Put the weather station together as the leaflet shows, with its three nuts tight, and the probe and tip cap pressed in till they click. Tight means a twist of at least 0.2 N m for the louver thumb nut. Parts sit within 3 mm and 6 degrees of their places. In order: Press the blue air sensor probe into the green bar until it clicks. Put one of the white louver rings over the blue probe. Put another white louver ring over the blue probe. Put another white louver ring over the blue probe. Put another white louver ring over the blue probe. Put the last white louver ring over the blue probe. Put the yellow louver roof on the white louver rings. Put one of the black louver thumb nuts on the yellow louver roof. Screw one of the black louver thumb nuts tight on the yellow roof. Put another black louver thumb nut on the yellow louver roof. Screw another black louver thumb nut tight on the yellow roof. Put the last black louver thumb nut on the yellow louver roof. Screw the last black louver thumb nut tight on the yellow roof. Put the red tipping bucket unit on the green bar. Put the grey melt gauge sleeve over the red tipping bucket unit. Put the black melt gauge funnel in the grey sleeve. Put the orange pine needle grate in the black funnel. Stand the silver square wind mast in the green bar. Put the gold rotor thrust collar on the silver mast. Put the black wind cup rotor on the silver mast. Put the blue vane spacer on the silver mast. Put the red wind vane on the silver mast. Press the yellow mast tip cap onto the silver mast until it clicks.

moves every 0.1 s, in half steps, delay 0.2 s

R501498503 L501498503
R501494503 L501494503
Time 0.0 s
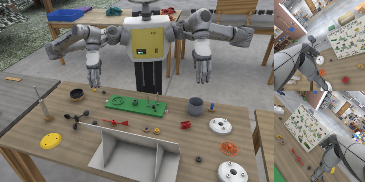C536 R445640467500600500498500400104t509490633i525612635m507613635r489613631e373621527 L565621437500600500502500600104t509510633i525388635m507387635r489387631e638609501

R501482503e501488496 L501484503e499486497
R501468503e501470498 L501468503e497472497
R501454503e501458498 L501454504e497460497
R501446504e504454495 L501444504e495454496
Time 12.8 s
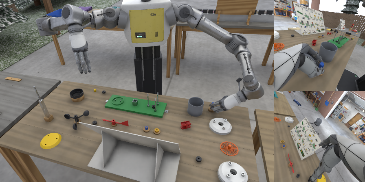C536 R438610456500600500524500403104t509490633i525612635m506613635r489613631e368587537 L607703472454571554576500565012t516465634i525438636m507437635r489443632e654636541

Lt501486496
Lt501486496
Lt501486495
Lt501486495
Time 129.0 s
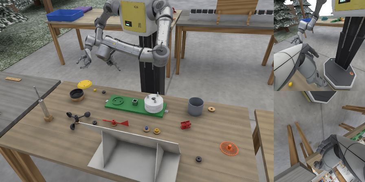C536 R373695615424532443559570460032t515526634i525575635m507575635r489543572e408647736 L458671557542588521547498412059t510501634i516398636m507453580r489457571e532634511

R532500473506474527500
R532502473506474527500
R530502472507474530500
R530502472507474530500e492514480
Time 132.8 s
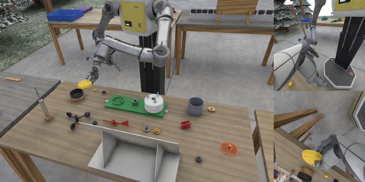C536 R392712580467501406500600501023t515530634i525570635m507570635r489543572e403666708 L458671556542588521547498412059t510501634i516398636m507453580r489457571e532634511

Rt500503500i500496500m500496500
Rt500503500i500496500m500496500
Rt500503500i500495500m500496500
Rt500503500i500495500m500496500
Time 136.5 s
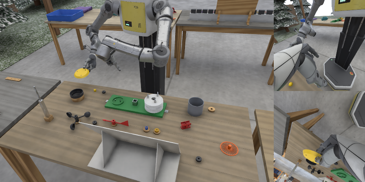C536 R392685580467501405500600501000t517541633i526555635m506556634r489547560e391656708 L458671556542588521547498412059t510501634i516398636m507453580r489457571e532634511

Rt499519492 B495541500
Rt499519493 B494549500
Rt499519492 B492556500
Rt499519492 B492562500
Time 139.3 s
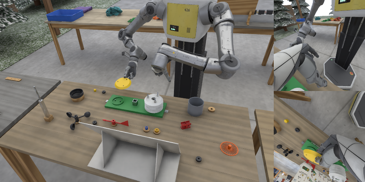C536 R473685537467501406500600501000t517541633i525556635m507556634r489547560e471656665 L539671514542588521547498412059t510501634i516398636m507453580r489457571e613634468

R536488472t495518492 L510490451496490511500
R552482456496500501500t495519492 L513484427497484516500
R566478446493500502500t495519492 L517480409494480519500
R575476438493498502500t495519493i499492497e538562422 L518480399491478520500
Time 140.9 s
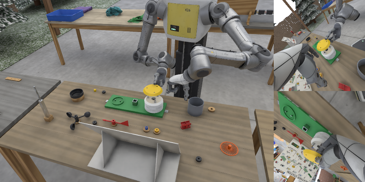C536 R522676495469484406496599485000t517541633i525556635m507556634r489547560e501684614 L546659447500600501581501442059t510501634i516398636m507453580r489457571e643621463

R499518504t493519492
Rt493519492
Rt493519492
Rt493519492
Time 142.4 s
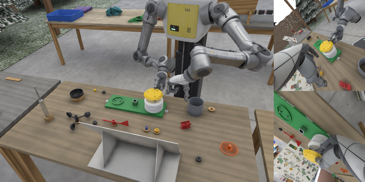C536 R522682495470483406496599484000t517541633i525555635m507556633r489547560e501684617 L546658446500600500582500443059t510501634i516398636m507453580r489457571e643621463

R501510503t492519493
R499510502t492519492
R499508502t492519492m500494497
R499508502t492519492
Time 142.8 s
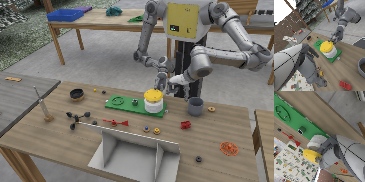C536 R522684495470484406497599484000t517541633i525555635m506556634r489547560e502685617 L546658446500600500582500443059t510501634i516398636m507453580r489457571e643621463

Rt492519492
Rt492519492m499496498
Rt492519492
Rt492519492
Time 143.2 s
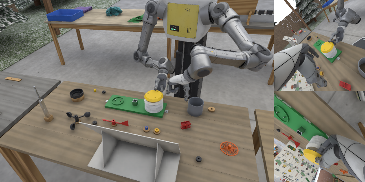C536 R522685495470484406497599484000t517540633i525555635m507554633r489547560e502685617 L546658446500600500582500443059t510501634i516398636m507453580r489457571e643621463

Rt495515495i499495498m500497499
R501500503t497506498i500498499m500499499
R500498506t500499500i500501500m500501500
R501496509
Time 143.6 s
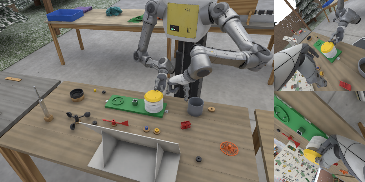C536 R522685495470484406497599484000t517540633i525555635m506554633r489547560e502685617 L546658446500600500582500443059t510501634i516398636m507453580r489457571e643621463

R503496511i500501500m500501500
R504496514t500500499i500501500m500501500
R506496514t500498499i500502499m500502499
R505500516t499494500i500508500m500508499r500499503
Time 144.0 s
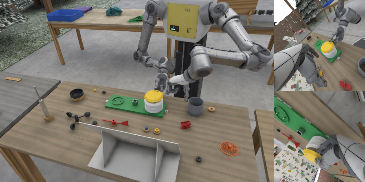C536 R523685496470484406497599485003t517538633i526557635m506557634r489547560e502685618 L546658446500600500582500443059t510501634i516398636m507453580r489457571e643621463

R505504516t499493501i500511500m500511500r500497506
R504508514t499496502i500508501m500508502r500497507
R505510512t500499501r500498506
R504512514t500502500r500500505
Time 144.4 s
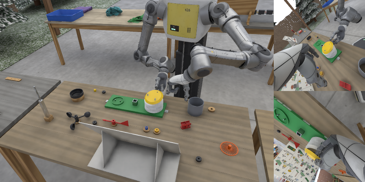C536 R524686499470484406497599484016t516533633i526565635m506565633r489545563e502685620 L546658446500600500582500443059t510501634i516398636m507453580r489457571e643621463

R505510516r500500503
R506508519t500501500
R507504523
R505502518
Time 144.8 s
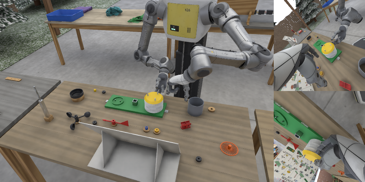C536 R525688501470484406497599484019t516533634i526569636m506568635r489544571e503685623 L546658446500600500582500443059t510501634i516398636m507453580r489457571e643621463

Rm500501500
hold
hold
R497486495
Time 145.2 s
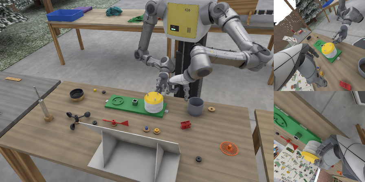C536 R526689504470484406497599484019t516533634i526569636m506568635r489543571e504685626 L546658446500600500582500443059t510501634i516398636m507453580r489457571e643621463

R495476490
R495480490
R494492492
R496498494
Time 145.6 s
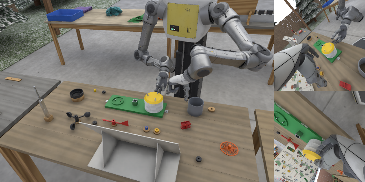C536 R525686502470484406497599484019t516533634i526569636m506569635r489543571e503685624 L546658446500600500582500443059t510501634i516398636m507453580r489457571e643621463

R497498497
R500498500
hold
R503498509
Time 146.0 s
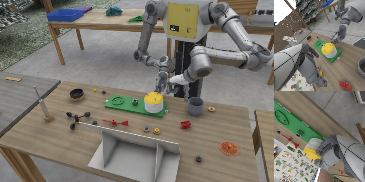C536 R524686501470484406497599484019t516533634i526569636m506569635r489543571e503685622 L546658446500600500582500443059t510501634i516398636m507453580r489457571e643621463

R504498514
R502500513
hold
hold
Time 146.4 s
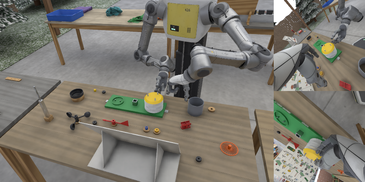C536 R525686502470484406497599484019t516533634i526568636m506569635r489543571e503685623 L546658446500600500582500443059t510501634i516398636m507453580r489457571e643621463

R499498502
hold
Lt500501500i501498500m500500505
Lt499504500i504495500m499498522
Lt499507500i507493500m498476545
Lt499508499i507494500m500442547
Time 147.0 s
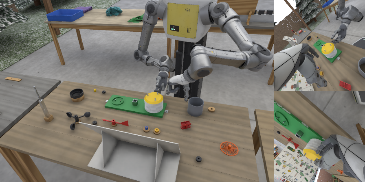C536 R525686502470484406497599484019t516533634i526568636m506569635r489543571e503685624 L546658446500600500582500443059t510501634i517397636m507453581r489457571e643621463

Li505496499m501440529
Lm502463508
Lm501485500
hold
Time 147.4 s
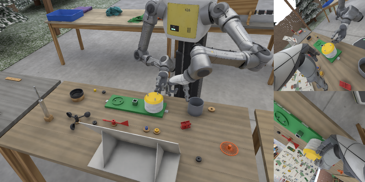C536 R525686502470484406497599484019t516533634i526568636m506569635r489543571e503685624 L546658446500600500582500443097t509509633i525390636m506403635r489457571e643621463

R501498504 L500496500t501495501i500497499m500502500
R505498512 L502486492499494502500t501492501i500500499m500508500
R506498519 L507478477499488502500t502490501i500504499m500511500
R509498524 L518480451500480500500t502490500i501506499m500511500
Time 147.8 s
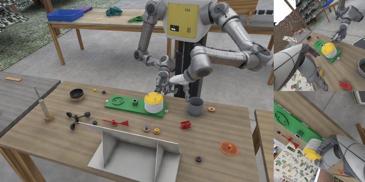C536 R525686502470484406497599484019t516533634i526568636m506569635r489543571e503685624 L546658446500600500582500443102t509509633i525393636m507389635r489457571e643621463

R507498523 L524484426500474500500t502490500m500510500
R505496516 L530490409498470499500t502490500i500505499m500510500
R502492507 L533496399498468499500t502489500i500507500m500511500
L534498395498466499500t502489500i500509500m500511500
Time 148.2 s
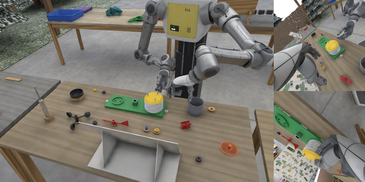C536 R527686506470484406497599484019t516533634i526568636m506569635r489543571e504685627 L549655436500600501589501454078t511495634i526400636m507403635r489457571e645618463

L531498397498464499500t502490500i500510500m500511500
L529496404498466499500t501491500i500511500m500505500
L528498412498470499500t501493500i500511500m500505500
L524510426496474499500t500498500i500507500m500504500e479488493
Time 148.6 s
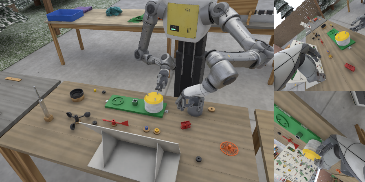C536 R527685507470484406497599484019t516533634i526568636m506569635r489543571e504685627 L556655413500600501597500477053t513482634i526410636m507417636r489457571e644616462

L520526439496476499500t500498500i500505500
L517552449496474501500t499500500i500502500
L514578458497470501500t500494499i500504499m500503499r500500498
L510598470498466499500t500499500i500502500m500501500r501500500
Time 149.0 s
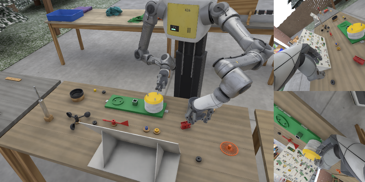C536 R527685507470484406497599484019t516533634i526568636m506569635r489543571e504686627 L561657397500600501600500497039t514477634i526421636m507423635r489457571e640614460

L507604479498466499500t500497500i500503500m500502500r500500499
L503606490496466499500t500502500i500500501m500499500r500500501
L501602496496468499500t500501500i500499500
L499588502497472501500i500499500
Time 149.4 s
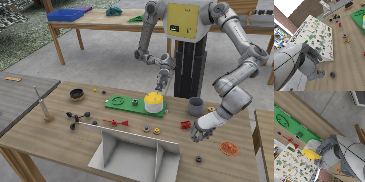C536 R527685507470484406497599484019t516533634i526568636m506569635r489543571e504686627 L564676389500600501598500520033t515474634i526424635m507425635r490457571e638622463

L499568502497478501500
L499550504498484499500
L499532504498490499500
L498514506
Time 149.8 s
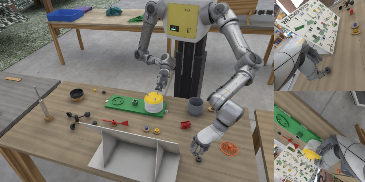C536 R527685507470484406497599484019t516533634i526568636m506569635r489543571e504686627 L564695387500600501592500539035t514475634i526423636m507424635r489457571e637632466

L499502504
hold
hold
L499512504
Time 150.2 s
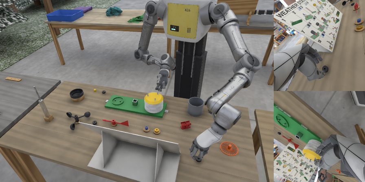C536 R527685507470484406497599484019t516533634i526568636m506569635r489543571e504686627 L564700387500600500590500543035t514475634i526423636m507424635r489457571e637635468

L499530502
L501538503
L499536504
L499526504
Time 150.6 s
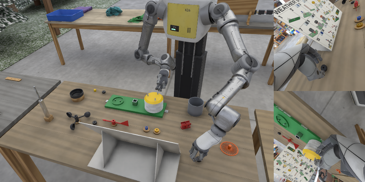C536 R527685507470484406497599484019t516533634i526568636m506569635r489543571e504686627 L564704387500600500590500543035t514475634i526423636m507424635r489457571e635636468

L499516504
L501506503
hold
hold
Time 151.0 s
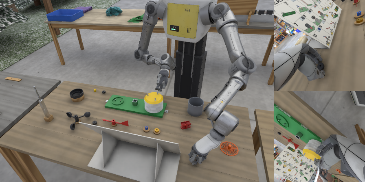C536 R527685507470484406497599484019t516533634i526568636m506569635r489543571e504686627 L564710387500600500590500543035t514475634i526423636m507424635r489457571e632638469

Lt500499500i500503499m500501500
Lt501496500i500506499m500504500
Li500505500m500504500
Lt501496500m500504500
Lt500497500i500504500m500504500
Lt500497500i500505500m500504500
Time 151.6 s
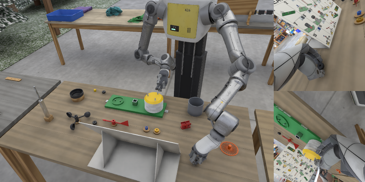C536 R527685507470484406497599484019t516533634i526568636m506569635r489543571e504686627 L564710387500600500590500543028t515472634i526428635m507427635r489457571e632638469

Lt500497500i500505500m500504500
Lt500497500i500505500m500504500
Lt500502500i500499500m500504500
Lm500505500
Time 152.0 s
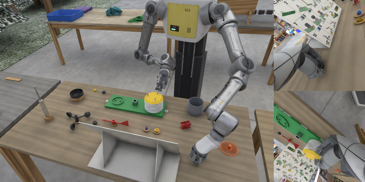C536 R527685507470484406497599484019t516533634i526568636m506569635r489543571e504686627 L564710387500600500590500543021t515469634i526432636m507432635r489457571e632638469

Lt500495499i499503499m500501499
Lt501490498i499505499r500500497
Lt501493499
Lr500500497
